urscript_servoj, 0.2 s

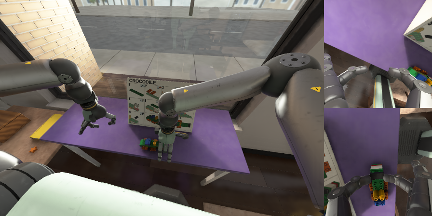R joints 104 1 -110 110 -66 7 14, 381 50 54, -1 0 -100, -100 -6 1, 25, tips 0 -24 129, 23 83 143, 0 19 131, -23 82 143. L joints 139 75 -137 131 -84 10 -101, 374 380 132, -1 0 -100, 46 -89 0, 43, tips 0 31 129, 23 -102 129, 0 -30 131, -23 -102 129. Torso joints 593. Base. Camera 131 20 609, 66 14 -73, 21 -98 0
servoj([1.8209, 0.0200, -1.9261, 1.9261, -1.1551, 0.1249, 0.2525]) # right
rq_move(205) # right
set_thumb([0.000, -0.024, 0.129]) # right
set_index([0.023, 0.083, 0.143]) # right
set_middle([0.000, 0.019, 0.131]) # right
set_ring([-0.023, 0.082, 0.143]) # right
servoj([2.4314, 1.3047, -2.3838, 2.2798, -1.4646, 0.1725, -1.7682]) # left
rq_move(168) # left
set_thumb([0.000, 0.031, 0.129]) # left
set_index([0.023, -0.102, 0.129]) # left
set_middle([0.000, -0.030, 0.131]) # left
set_ring([-0.023, -0.102, 0.129]) # left
set_torso([0.593])
set_base([0.000, 0.000, 0.0000])

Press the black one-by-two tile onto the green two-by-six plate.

servoj([1.8111, 0.0149, -1.9341, 1.9162, -1.1507, 0.1170, 0.2473]) # right
rq_move(234) # right
set_thumb([0.000, -0.021, 0.128]) # right
set_middle([0.000, 0.013, 0.129]) # right
rq_move(167) # left
set_ring([-0.023, -0.103, 0.129]) # left
set_base([0.000, 0.000, -0.0002])
